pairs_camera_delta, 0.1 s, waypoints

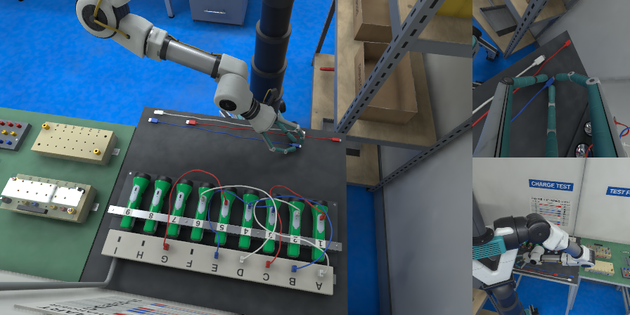R 193 -47 880, 71 41 56, 17 68 -71, 20, tips 0 -15 198, 15 9 199, -14 9 199. Base. Camera 1594, 0 -42 -91

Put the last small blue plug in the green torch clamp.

position x=+0 y=+3 z=+4 rotation rx=+0.0 ry=-0.3 rz=+0.2 grip=-8 thumb thumb_x=+0 thumb_y=+2 thumb_z=+1 index index_x=-4 index_y=-2 index_z=+0 middle middle_x=+4 middle_y=-4 middle_z=+0 | base forward=+0 left=+0 turn_left=+0.0
